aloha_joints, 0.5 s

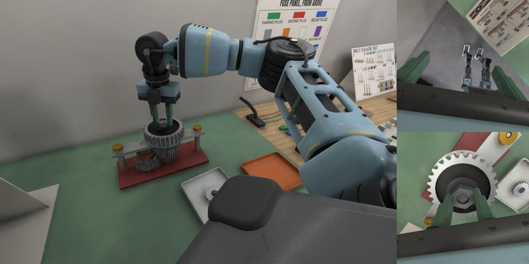R joints 138 57 -108 87 -78 93 -85, 535 -400 185, 0 0 -100, -92 -39 0, 35. L joints 5 144 44 95 141 -95 37, 425 261 398, 0 0 -100, 0 -100 0, 110. Torso joints 426. Base. Head -54 36. Camera 156 -71 491, 48 -65 -58, -81 -59 0
[0.090, 2.516, 0.762, 1.650, 2.459, -1.652, 0.651, 1.00, 2.406, 0.998, -1.884, 1.510, -1.357, 1.615, -1.492, 0.32, 0.426, 0.000, 0.000, 0.000, -0.937, 0.624]

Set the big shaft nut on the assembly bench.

[0.083, 2.515, 0.759, 1.656, 2.457, -1.645, 0.652, 1.00, 2.354, 1.006, -1.820, 1.516, -1.391, 1.634, -2.523, 0.23, 0.429, 0.000, 0.000, 0.000, -0.936, 0.624]
